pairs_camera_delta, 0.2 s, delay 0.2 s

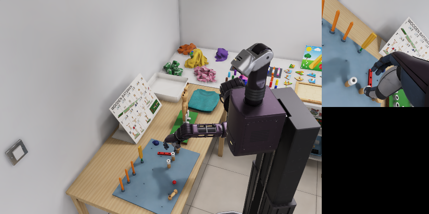R 56 234 1561, 8 77 64, -83 -30 47, 36, tips 12 15 104, 20 64 106, 5 63 105, -8 34 55, -18 32 50. Base. Camera 1335, -8 -77 -63

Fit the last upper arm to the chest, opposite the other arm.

position x=+1 y=+92 z=-41 rotation rx=+0.4 ry=+3.3 rz=+2.6 grip=+1 thumb thumb_x=+0 thumb_y=+0 thumb_z=+0 index index_x=+0 index_y=+0 index_z=+0 middle middle_x=+0 middle_y=+0 middle_z=+0 ring ring_x=+0 ring_y=+0 ring_z=+0 little little_x=+0 little_y=+0 little_z=+0 | base forward=+0 left=+0 turn_left=+0.0
